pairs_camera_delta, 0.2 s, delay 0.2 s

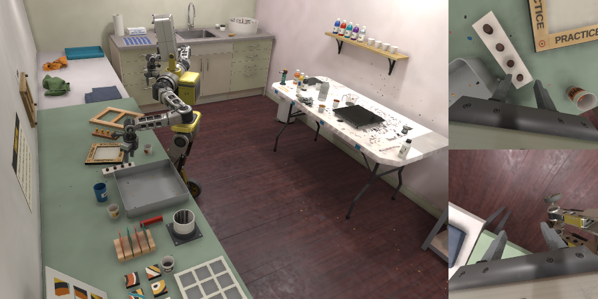R -562 -507 2426, -6 83 56, 95 22 -22, 70. L -523 45 1700, -20 79 58, 28 -53 80, 46. Base. Camera 1097, 6 -83 -56

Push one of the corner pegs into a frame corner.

R: position x=+0 y=+0 z=+0 | L: position x=+0 y=+7 z=+0 rotation rx=-0.1 ry=-0.4 rz=-0.4 grip=-14 | base forward=+0 left=+0 turn_left=+0.0
